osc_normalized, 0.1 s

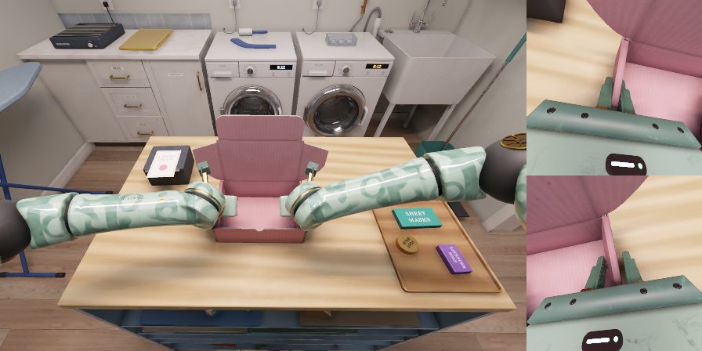R 501 -102 36, 58 -7 -81, -2 -100 7, 30. L 499 117 37, 58 1 -82, -2 -100 -3, 9. Base. Head 0 47. Camera 131 0 555, 68 0 -73, 0 -100 0

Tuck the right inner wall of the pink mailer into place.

[0.000, 0.000, 0.000, 0.000, 0.000, 0.000, 0.45, 0.000, 0.000, 0.000, 0.000, 0.000, 0.000, 0.88, 0.000, 0.000, 0.000, 0.000, 0.000]
